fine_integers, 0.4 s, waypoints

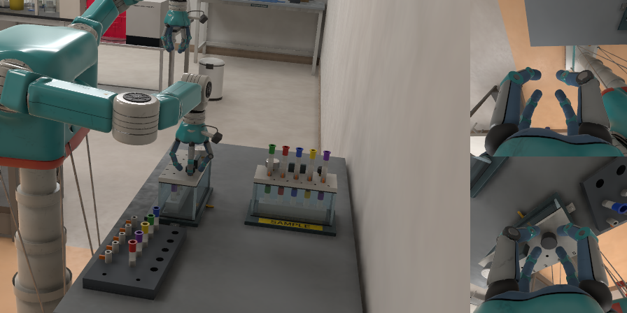R 438 -97 967, 0 0 -100, -100 -8 0, 39, tips 0 -27 123, 26 0 123, 0 26 123, -26 0 123. L 321 439 1169, -1 0 -100, 62 -78 0, 36, tips 0 25 123, 25 0 123, 0 -25 123, -25 0 123. Base. Camera 564 -1541 1555, -1 93 -36, 100 4 8
43846,-9728,96667,23069,-21279,-47,3930,0,-2662,12326,2608,0,12325,0,2608,12303,-2605,0,12268,32122,43937,116943,-29667,-10322,116,3633,0,2470,12288,2453,0,12343,0,-2502,12286,-2457,0,12287,0,0,0

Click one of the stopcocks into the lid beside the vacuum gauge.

43719,-9870,98567,23130,-21184,-74,3884,0,-2733,12246,2680,0,12250,0,2566,12296,-2617,0,12263,32124,43935,116943,-29667,-10322,117,3597,0,2455,12284,2441,0,12347,0,-2476,12279,-2446,0,12292,-20,-1,0
